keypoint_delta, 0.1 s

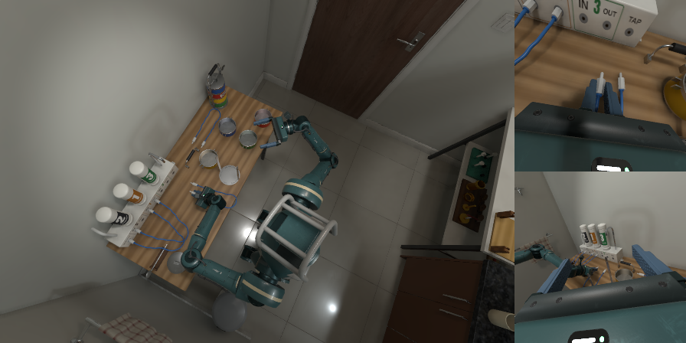R 57 991 481, -97 7 -25, -25 1 97, 110. L -286 1326 272, -72 61 34, 43 0 90, 14. Base. Camera 1375, 5 95 29, 100 -5 0

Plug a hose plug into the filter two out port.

R500500500 L514477462496500488508500514 B500500500
